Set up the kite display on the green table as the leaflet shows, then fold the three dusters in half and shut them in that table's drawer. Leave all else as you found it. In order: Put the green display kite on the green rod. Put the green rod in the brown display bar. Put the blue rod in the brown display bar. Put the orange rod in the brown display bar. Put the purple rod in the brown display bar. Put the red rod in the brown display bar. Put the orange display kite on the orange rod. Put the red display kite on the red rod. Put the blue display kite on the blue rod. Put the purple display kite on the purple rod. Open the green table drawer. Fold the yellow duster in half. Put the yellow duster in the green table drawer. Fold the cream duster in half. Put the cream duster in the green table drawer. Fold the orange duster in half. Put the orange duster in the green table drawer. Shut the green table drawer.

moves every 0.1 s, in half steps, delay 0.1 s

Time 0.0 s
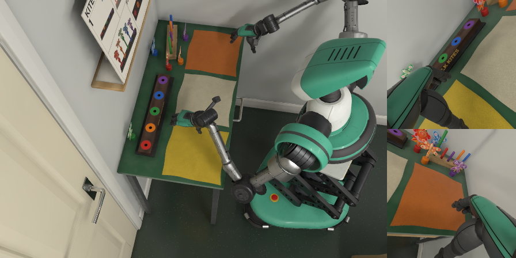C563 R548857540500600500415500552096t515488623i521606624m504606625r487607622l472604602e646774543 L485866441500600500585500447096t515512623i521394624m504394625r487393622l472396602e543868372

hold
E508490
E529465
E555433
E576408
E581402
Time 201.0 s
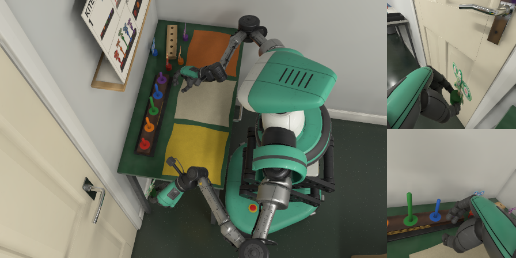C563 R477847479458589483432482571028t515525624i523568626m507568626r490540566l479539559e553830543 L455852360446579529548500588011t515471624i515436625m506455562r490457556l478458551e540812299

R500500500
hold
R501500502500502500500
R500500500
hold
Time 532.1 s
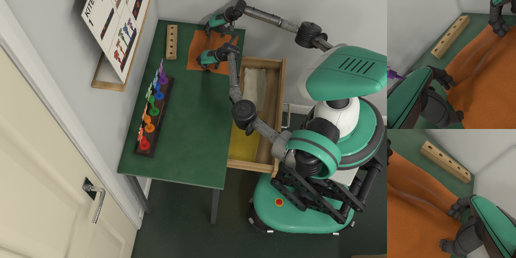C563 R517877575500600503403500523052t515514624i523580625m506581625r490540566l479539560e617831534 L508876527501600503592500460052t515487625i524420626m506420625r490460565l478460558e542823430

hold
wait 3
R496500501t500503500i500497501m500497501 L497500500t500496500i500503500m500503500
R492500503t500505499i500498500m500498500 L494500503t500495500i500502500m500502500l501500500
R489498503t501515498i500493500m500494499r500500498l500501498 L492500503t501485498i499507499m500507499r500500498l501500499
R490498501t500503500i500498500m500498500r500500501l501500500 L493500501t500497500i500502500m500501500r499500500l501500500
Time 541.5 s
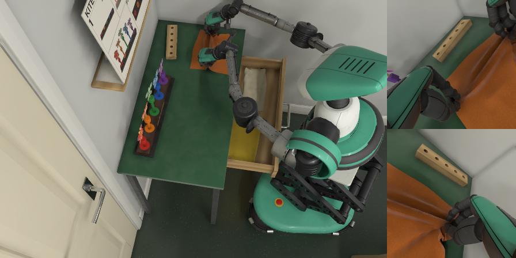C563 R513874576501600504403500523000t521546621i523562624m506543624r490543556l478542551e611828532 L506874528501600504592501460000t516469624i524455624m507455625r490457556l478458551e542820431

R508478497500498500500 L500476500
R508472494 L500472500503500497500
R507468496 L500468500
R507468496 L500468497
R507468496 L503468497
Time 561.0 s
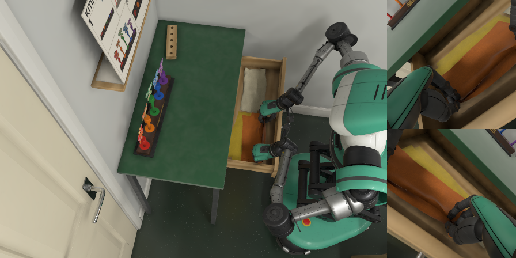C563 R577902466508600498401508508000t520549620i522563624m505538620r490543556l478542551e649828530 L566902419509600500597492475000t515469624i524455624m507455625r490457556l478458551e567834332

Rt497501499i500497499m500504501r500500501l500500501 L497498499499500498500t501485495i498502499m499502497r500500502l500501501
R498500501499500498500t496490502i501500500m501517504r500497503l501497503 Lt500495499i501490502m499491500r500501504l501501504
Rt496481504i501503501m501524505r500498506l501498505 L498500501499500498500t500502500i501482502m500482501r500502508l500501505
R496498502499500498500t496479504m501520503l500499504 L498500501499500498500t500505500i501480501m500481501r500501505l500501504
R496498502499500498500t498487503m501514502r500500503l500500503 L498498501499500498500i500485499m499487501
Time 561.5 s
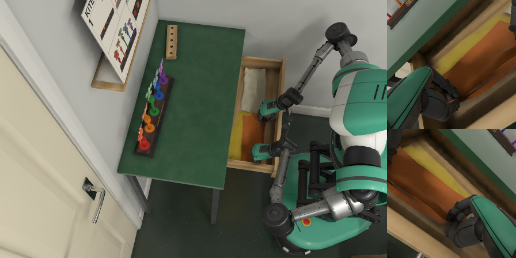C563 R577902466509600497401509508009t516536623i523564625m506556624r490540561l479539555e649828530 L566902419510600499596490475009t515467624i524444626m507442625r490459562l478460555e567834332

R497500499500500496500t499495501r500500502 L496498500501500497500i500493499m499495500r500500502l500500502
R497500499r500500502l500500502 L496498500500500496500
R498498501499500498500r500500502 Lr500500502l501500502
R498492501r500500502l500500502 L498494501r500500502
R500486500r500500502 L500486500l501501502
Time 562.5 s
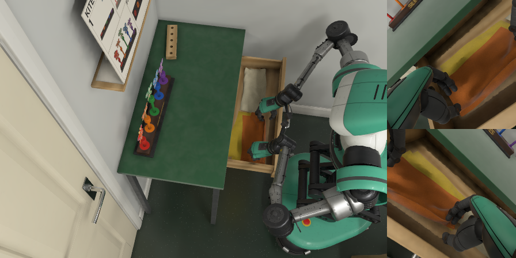C563 R576896466511599497401512508023t515528625i524565625m506566625r490541566l479539560e649826530 L564896419512599499596488476024t515473624i524434625m506434625r490460566l479461560e566832331

R493470503 L494470502499500503500
R494476500 L494476502e494484502
R496482502 L496482502501500502500e496486500
R498490501 L498490501
hold
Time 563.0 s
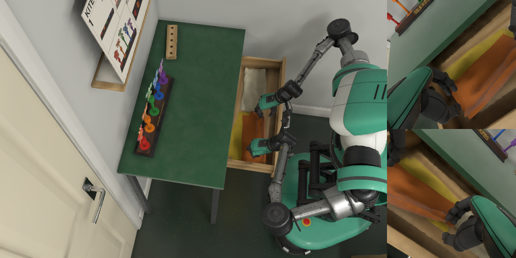C563 R575890467511599497401511508023t515528625i524566625m506566625r490541566l479539560e649824531 L563890420511599499596489476024t515473624i524434625m506434625r490460566l479461560e565828331

hold
hold
hold
R502504499
R504510498
R506518500499500498500
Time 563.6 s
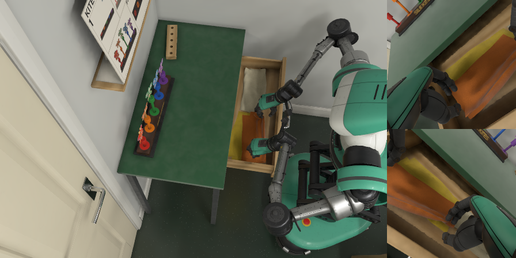C563 R575890467511599497401511508023t515528625i524566625m506566625r490541566l479539560e649824531 L563889420511599499596489476024t515473624i524434625m506434625r490460566l479461560e565828331

R508524499498500496500
R508528499500500496500
R507528497
R506526498499500498500
R504526498499500498500e493504499
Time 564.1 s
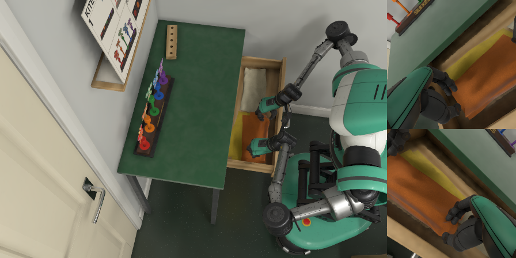C563 R577897466513599497401514508023t515528625i524566625m506566625r490541566l479539560e649826530 L563890420511599499596489476024t515473624i524434625m506434625r490460566l479461560e565828331

R502522499e493504499
R500514500499500498500
R503508501
hold
hold
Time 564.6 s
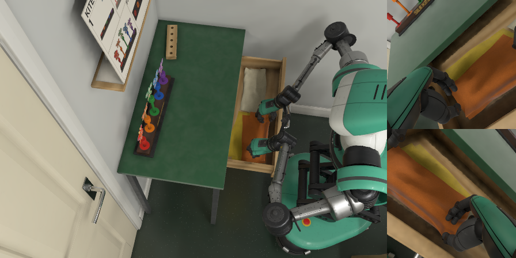C563 R577901466515599496401515508023t515528625i524566625m506566625r490541566l479539560e648828530 L563889420511599499596489476024t515473624i524434625m506434625r490460566l479461560e565828331

hold
Ri498496500m498505500
hold
Rm498505500
Ri499496500m499503500
Ri500496500
Ri500496500
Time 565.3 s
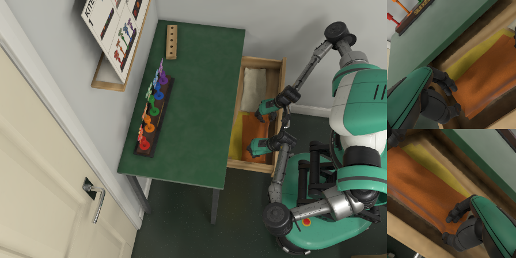C563 R577901466515599496401515508024t515528625i521561625m504571625r490541566l479539560e648828530 L563889420511599499596489476024t515473624i524434625m506434625r490460566l479461560e565828331

Ri500496500
Ri500496499
Ri499495499
hold
hold
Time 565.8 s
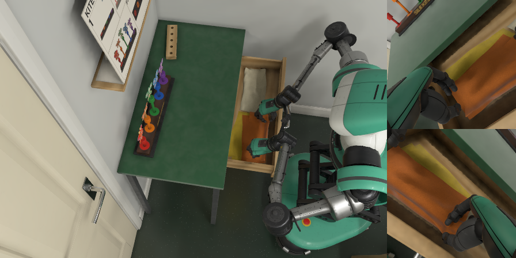C563 R577901466515599496401515508021t515528625i521554625m504572625r490541566l479539560e648828530 L563889420511599499596489476024t515473624i524434625m506434625r490460566l479461560e565828331

R500492500 L499486498501500502500
R498482501503500501500 L498472494502500504500
R498472501 L495456493500500506500
R498468501501500502500 L494448490500498506500
R495470509502500504500 L493446483500496506500e500472483
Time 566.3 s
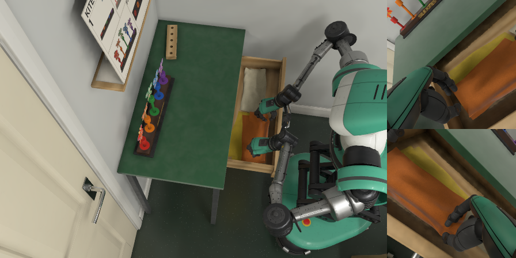C563 R577898466514599497401515508020t515528625i520552624m504572625r490541566l479539560e648826530 L562884419508600500597492475024t515473624i524434625m506434625r490460566l479461560e565826330

R490474517502502506500 L492448475501496508500e501470476
R486478523501502508500 L489452468501494508500e506474467
R485482526501502508500 L486458460501494508500e510478461
R483482528502504510500 L483458459501494508500
R485484528502504510500 L485460459500492506500
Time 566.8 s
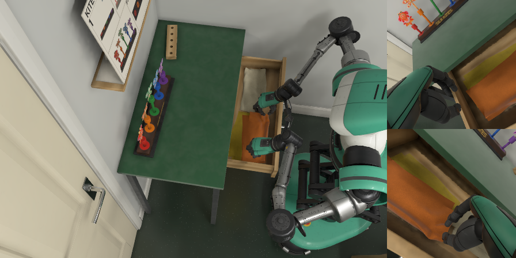C563 R574892470510600498401510509020t515528625i520552624m504572625r490541566l479539560e650821531 L560872413502600501598498479024t515473624i524434625m506434625r490460566l479461560e566819323

R485482526501502508500 L485458459501492508500
R485484526503502507500 L485460459501494508500
R488486522503504507500 L488466466500494506500
R490490517 L490476476
R495494509 L495488489501498502500
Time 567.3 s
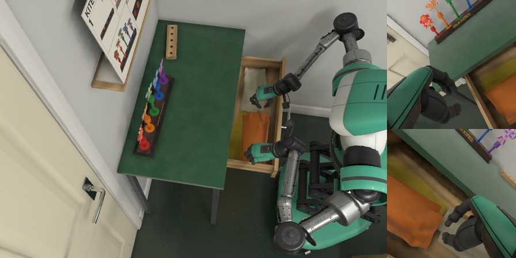C563 R570888477502600500401502512020t515528625i520552624m504572625r490541566l479539560e653816532 L555862402494600503599506485024t515473624i524434625m506434625r490460566l479461560e570815312

R499498503501500502500 L498496496
hold
hold
hold
Rt515506500i501509502m500505501r500499501
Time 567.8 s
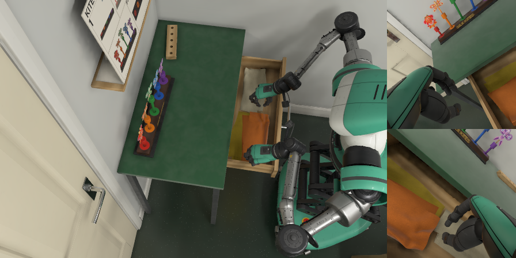C563 R569887479500600501401500513020t515528625i520552624m504572625r490541566l479539560e654815532 L554859400493600503599507487024t515473624i524434625m506434625r490460566l479461560e571814311

Rt539524492i504547501m500523503r500498515l500499506
Rt549542477i505573487m500556495r496523547l496507529
Rt535555461i505572474m500569479r492575548l487541544
Rt503556456i502544475m500553475r492604512l480577522
Rt494535470i501519485l484571499
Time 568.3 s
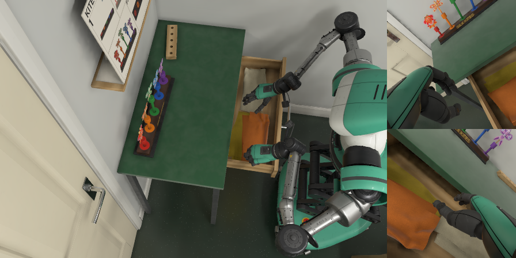C563 R569887479500600501401500513042t570576596i526630610m504637616r484585621l469559601e654815532 L554859400493600503599507487024t515473624i524434625m506434625r490460566l479461560e571814311

R500498500t490517486i500507493m501504496r501528487l493540485
Rt495502500i497492507m500490508r501502498l497510492
Rt496488509i491463524m499453521r502476515l499494504
Rt489473513i491430527m500410501r504428510l507463514
Rt479460509i495422514m502411467r506407474l517429495
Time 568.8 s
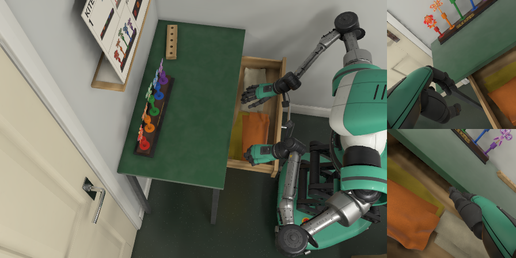C563 R569887479500600501401500513009t556596582i520619618m503619623r484625613l458612594e654815532 L554859400493600503599507487024t515473624i524434625m506434625r490460566l479461560e571814311

Rt468455496i499448502m503444453r505432452l518433466
Rt476470493i501475497m502483468r503473456l506461460
Rt486483496i500494499r501496482l504492474
Rt494494498i500497499m500499494r501499493l503500491
R500502500t498497499l501500495
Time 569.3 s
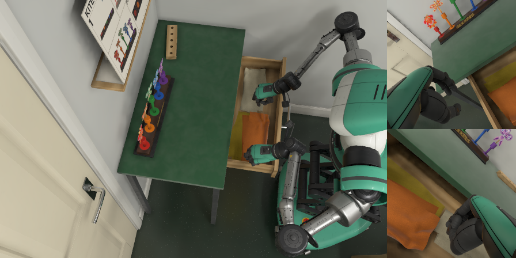C563 R569887479500600501401500513000t524548582i517553626m506544578r490540570l476539563e654815532 L554859400493600503599507487024t515473624i524434625m506434625r490460566l479461560e571814311

R500506500498500501500t498497499i500496499m500500497r500501497
R499514503497500503500
R500522504495500509500i500496499
R498530505494500511500i500498499
R498532505494500511500
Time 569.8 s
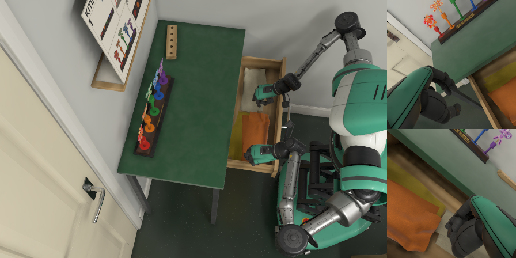C563 R568890479496600498401496512000t521544581i517548625m506544574r490541566l477538559e655815532 L554859400493600503599507487024t515473624i524434625m506434625r490460566l479461560e571814311

R498534505493500509500i500501500
R500534504493500509500i500502501
R498532505494500511500i500502501
R500526504495500509500
R500518504498500505500
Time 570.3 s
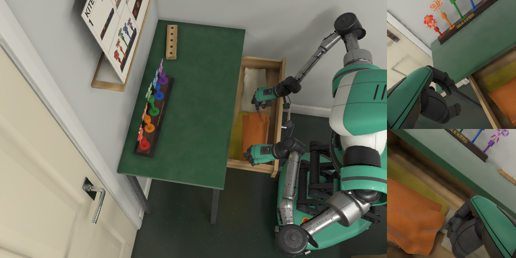C563 R568899480487599492402488513000t521544581i518547624m506544574r490541566l477538559e655816532 L554859400493600503599507487024t515473624i524434625m506434625r490460566l479461560e571814311

R500508500499500503500
R500502500
hold
hold
R498504501501500502500
R496506502
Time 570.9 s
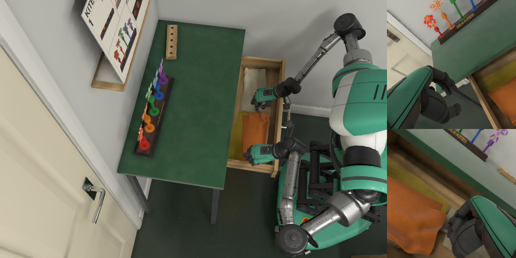C563 R567901481485599491402487513000t521544581i518547624m506544574r490541566l477538559e655817532 L554859400493600503599507487024t515473624i524434625m506434625r490460566l479461560e571814311

R494508500
R494508500
hold
hold
hold
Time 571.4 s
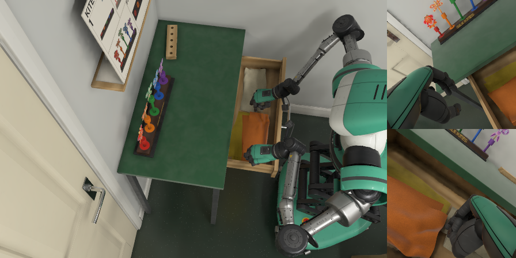C563 R566903481485598492402486513000t521544581i518547624m506544574r490541566l477538559e655819531 L554859400493600503599507487024t515473624i524434625m506434625r490460566l479461560e571814311

R500500500
R500504500
R500506500
R500506500
R500506500
R502508499
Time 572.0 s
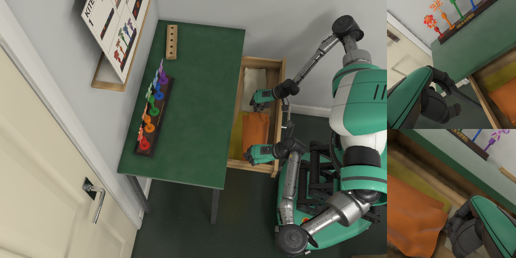C563 R566904481485598492402486513000t521544581i518547624m506544574r490541566l477538559e654820531 L554859400493600503599507487024t515473624i524434625m506434625r490460566l479461560e571814311

R502506499
R500506500
hold
R500500500
Ri499501500
hold
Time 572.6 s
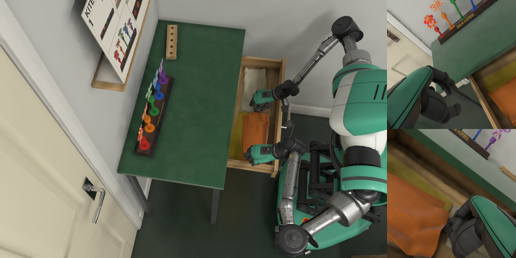C563 R566906481485598492402486513000t521544581i518547624m506544574r490541566l477538559e654820531 L554859400493600503599507487024t515473624i524434625m506434625r490460566l479461560e571814311

Ri499502500
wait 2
Ri499503501
R502500499
R504500500i499504501
R506500500
R508500499i499503501
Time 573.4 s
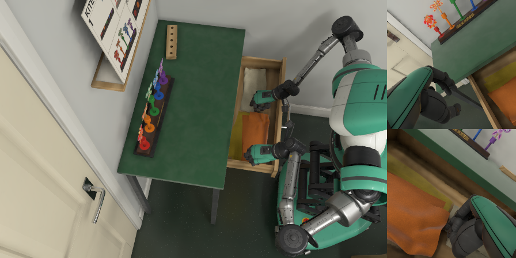C563 R567906481485598492402486513000t521544581i517547624m506544574r490541566l477538559e654820531 L554859400493600503599507487024t515473624i524434625m506434625r490460566l479461560e571814311

R510500498i499504501
R511500500
R511502500
R513502499
R513500499i499504501
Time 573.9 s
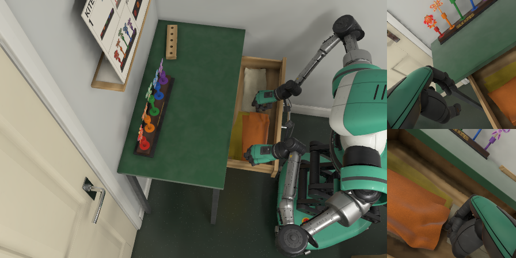C563 R569906481485598492402486513000t521544581i517548625m506544574r490541566l477538559e655819531 L554859400493600503599507487024t515473624i524434625m506434625r490460566l479461560e571814311

R513500499
R511502500
R511502500i499503501
hold
Ri500501500
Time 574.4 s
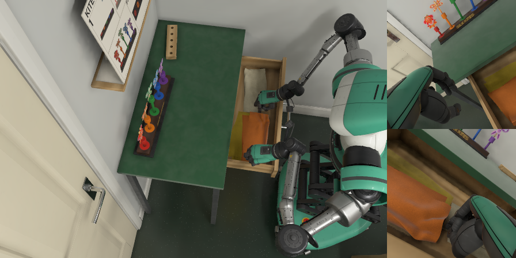C563 R572906480484598492402486513000t521544581i517549625m506544574r490541566l477538559e656817531 L554859400493600503599507487024t515473624i524434625m506434625r490460566l479461560e571814311

hold
Ri500499499
R500500500i500497499
R500494500i500498500
R498486501499500498500
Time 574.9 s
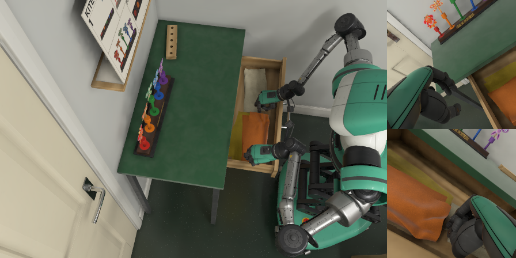C563 R572905480485598492402486513000t521544581i517550625m506544574r490541566l477538559e656817531 L554859400493600503599507487024t515473624i524434625m506434625r490460566l479461560e571814311

R495472504498498496500i500498499
R497460510498494496500i500498500
R500454515498492496500
R504456520497490497500i500498500
R505458524497488499500i500499500
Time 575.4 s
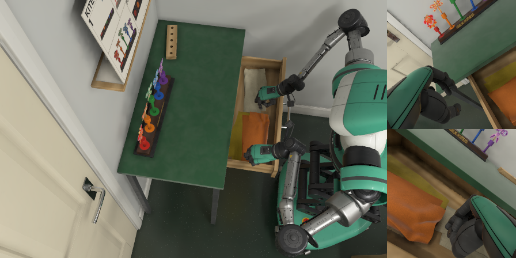C563 R572898482488599490401489510000t521544581i517548624m506544574r490541566l477538559e659810532 L554859400493600503599507487024t515473624i524434625m506434625r490460566l479461560e571814311

R509460527496486500500i500500501
R510462530496486502500
R511464532494486502500
R510464535494486502500
R510466535494486502500
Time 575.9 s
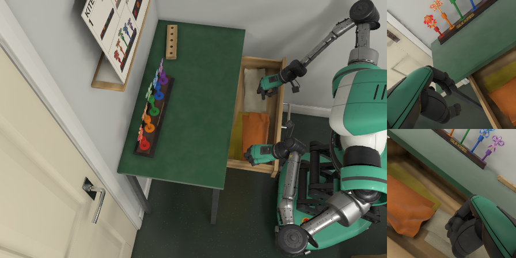C563 R574887489489598485401488498000t521544581i517547624m506544574r490541566l477538559e664793529 L554859400493600503599507487024t515473624i524434625m506434625r490460566l479461560e571814311

R508470531496488502500
R507476523496490502500
R505486513
R502494506498498501500
hold
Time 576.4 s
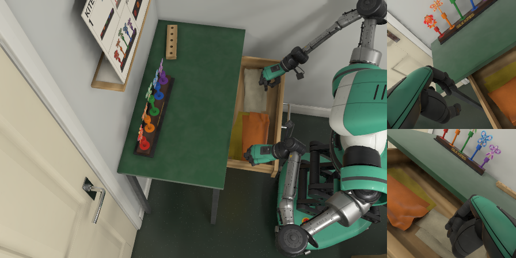C563 R576880496489598481402486489000t521544581i517547624m506544574r490541566l477538559e665781525 L554859400493600503599507487024t515473624i524434625m506434625r490460566l479461560e571814311

hold
R516498507500498504500
R535498512497496510500
R557494518493494516500
R571494521490492519500
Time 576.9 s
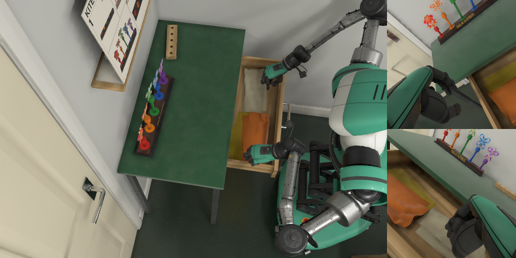C563 R578880497487597480402484488000t521544581i517547624m506544574r490541566l477538559e671782524 L554859400493600503599507487024t515473624i524434625m506434625r490460566l479461560e571814311

R578496522489492522500
R578498522489492522500
R576498523489492522500
R571500521492494523500
R553512513495498526500
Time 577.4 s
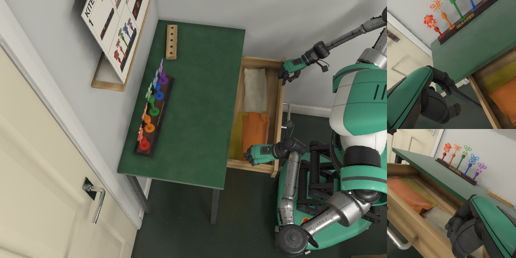C563 R596878502470591471408464484000t521544581i517547624m506544574r490541566l477538559e691784515 L554859400493600503599507487024t515473624i524434625m506434625r490460566l479461560e571814311

R533526502496500528500
R523532497499502529500
R522532495499504529500
R522532495499504530500
R520532496499504530500
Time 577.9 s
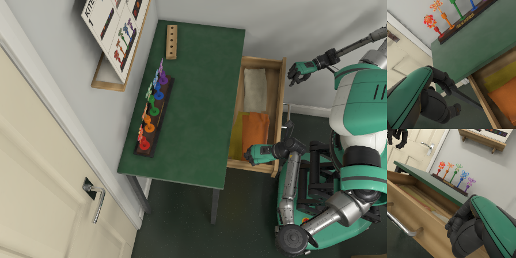C563 R607883504445578469422439486000t521544581i517547624m506544574r490541566l477538559e699795513 L554859400493600503599507487024t515473624i524434625m506434625r490460566l479461560e571814311

R506542498497502529500
R491548499497500529500e436556554
R484544504496498523500e379530580
R484538504498500516500e365518572
R489524500e418516538
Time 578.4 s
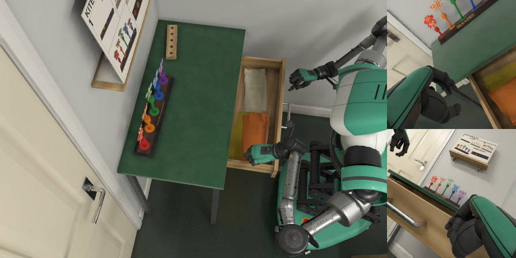C563 R607893504426559468441420489000t521544581i517547624m506544574r490541566l477538559e687809523 L555859400493600503599507487024t515473624i524434625m506434625r490460566l479461560e571814311

R496506500
hold
R502500499500500500500
hold
hold
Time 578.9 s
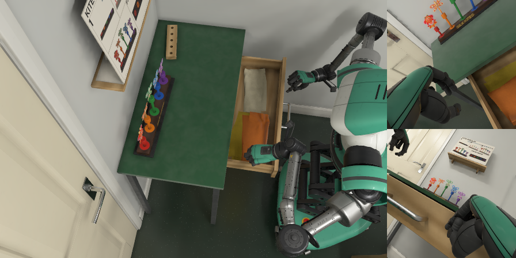C563 R606896504424556468444418489000t521544581i517547624m506544574r490541566l477538559e676811528 L555859400493600503599507487024t515473624i524434625m506434625r490460566l479461560e572814311

R493500499500502500500
R485500500501506502500
R481500501501506502500
R479502502501506502500
R479500502502506504500
